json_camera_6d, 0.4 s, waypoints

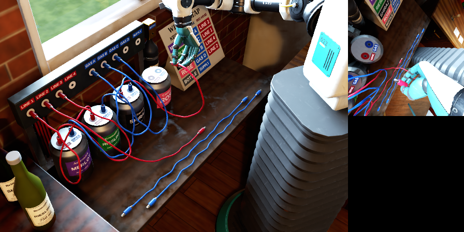R 13 -195 1366, -37 92 12, 69 18 70, 10, tips 14 35 124, 22 59 127, 4 61 125, -13 55 122, -27 54 109. Base. Camera 1187, 1 -69 -72
{"arm": {"position": [0.013, -0.195, 1.366], "rotation": [-0.625, -0.343, 0.701, 0.687, 0.184, 0.703], "gripper": 0.010, "thumb": [0.014, 0.035, 0.124], "index": [0.022, 0.059, 0.127], "middle": [0.004, 0.061, 0.125], "ring": [-0.013, 0.055, 0.122], "little": [-0.027, 0.054, 0.109]}, "base": [0.000, 0.000, 0.000]}

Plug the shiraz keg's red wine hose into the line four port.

{"arm": {"position": [0.015, -0.197, 1.368], "rotation": [-0.626, -0.342, 0.701, 0.686, 0.187, 0.703], "gripper": 0.000, "thumb": [0.017, 0.054, 0.117], "index": [0.020, 0.045, 0.121], "middle": [0.004, 0.055, 0.122], "ring": [-0.013, 0.052, 0.121], "little": [-0.027, 0.054, 0.109]}, "base": [0.014, 0.010, -0.008]}
